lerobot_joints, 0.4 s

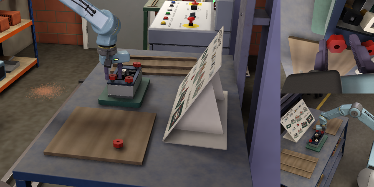R joints -3 53 0 72 -17 64 -133, 696 33 102, 0 1 -100, 88 47 1, 36. Torso joints 577. Base. Camera 1025 -1158 615, -16 89 -43, 98 18 0
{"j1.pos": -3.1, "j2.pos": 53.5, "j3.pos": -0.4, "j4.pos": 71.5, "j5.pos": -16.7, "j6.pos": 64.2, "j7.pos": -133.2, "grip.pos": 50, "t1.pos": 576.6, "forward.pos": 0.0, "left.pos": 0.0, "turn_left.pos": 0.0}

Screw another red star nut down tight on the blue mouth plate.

{"j1.pos": -10.7, "j2.pos": 53.9, "j3.pos": -12.8, "j4.pos": 71.5, "j5.pos": -4.8, "j6.pos": 65.5, "j7.pos": -93.9, "grip.pos": 0, "t1.pos": 573.9, "forward.pos": 0.0, "left.pos": 0.1, "turn_left.pos": 0.0}
